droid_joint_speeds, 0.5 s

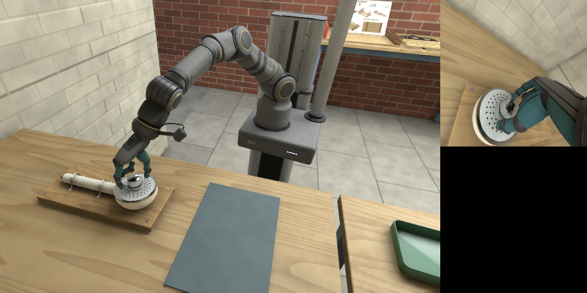R joints 41 45 38 66 -46 43 33, 634 -207 89, 1 0 -100, 88 -48 1, 32, tips 13 8 105, 13 70 105, 6 36 59. Torso joints 494. Base. Camera 972 146 518, -75 -30 -59, -39 92 3

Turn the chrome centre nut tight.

[0.26, 0.17, 0.36, -0.09, 0.19, 0.00, -0.86, 0.59, 0.000, 0.000, 0.000, 0.000, 0.000, 0.000, 0.000, 0.001, 0.002, 0.000, 0.000, 0.000, 0.000]
